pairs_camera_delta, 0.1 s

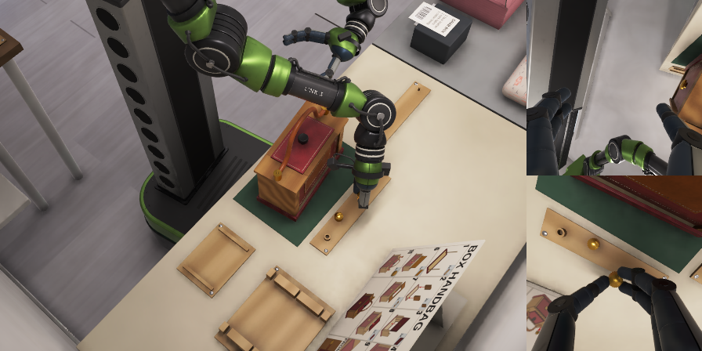R 224 43 1342, 4 50 86, 10 -86 50, 10, tips 0 -14 145, 12 13 147, -12 13 146. L 93 -283 1461, -91 40 -10, 41 87 -28, 120, tips 0 69 145, 12 -68 147, -12 -68 147. Base. Camera 2039, -4 -50 -86

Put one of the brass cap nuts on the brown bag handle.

R: position x=+1 y=-1 z=+1 grip=-10 thumb thumb_x=+0 thumb_y=+7 thumb_z=-2 index index_x=+0 index_y=-8 index_z=-3 middle middle_x=+0 middle_y=-4 middle_z=-2 | L: position x=+1 y=-1 z=+1 grip=+1 thumb thumb_x=+0 thumb_y=+0 thumb_z=+0 index index_x=+0 index_y=+0 index_z=+0 middle middle_x=+0 middle_y=+0 middle_z=+0 | base forward=-2 left=-12 turn_left=+0.8
